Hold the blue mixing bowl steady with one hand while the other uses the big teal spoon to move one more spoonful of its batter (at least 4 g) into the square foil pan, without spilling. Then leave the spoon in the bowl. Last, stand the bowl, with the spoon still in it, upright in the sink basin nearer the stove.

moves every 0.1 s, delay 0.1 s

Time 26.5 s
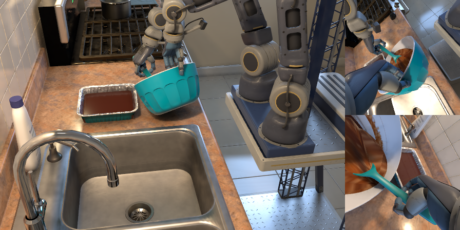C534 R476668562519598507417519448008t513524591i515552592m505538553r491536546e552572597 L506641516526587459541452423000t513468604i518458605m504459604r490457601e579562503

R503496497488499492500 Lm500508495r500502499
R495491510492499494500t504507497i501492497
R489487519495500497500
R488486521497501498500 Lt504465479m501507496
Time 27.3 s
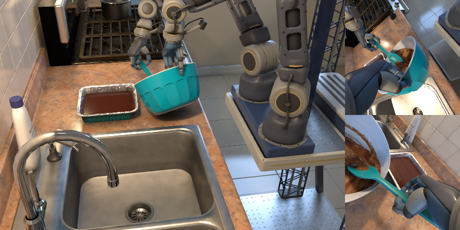C534 R472662568533594487420520444008t515524590i515552593m505538553r491536546e548582611 L506641516526587459541451423000t512468604i518459605m502459604r490457601e579563503

R501499500 Lm501507495r501503499
hold
hold
Lm502506497
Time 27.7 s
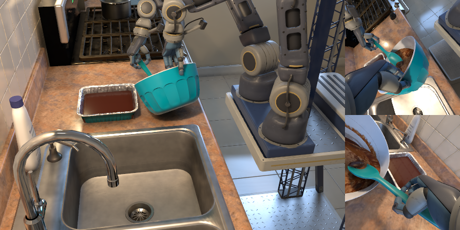C534 R472662569533594487420520444008t515524590i515552593m505538553r491536546e548582612 L506641516526587459541451423000t512468604i518459605m502459604r490457601e579563503

Rt500506497i502491495
hold
hold
hold
